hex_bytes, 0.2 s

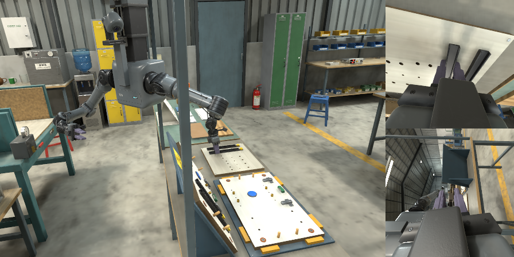R -650 557 1338, 80 0 -60, -12 98 -16, 24. L 133 792 1547, 17 98 3, -20 0 98, 22. Base. Camera 821, -1 37 93, 100 4 0

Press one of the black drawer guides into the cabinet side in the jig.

800800800800800800BFE800800800800800800FFF800800800
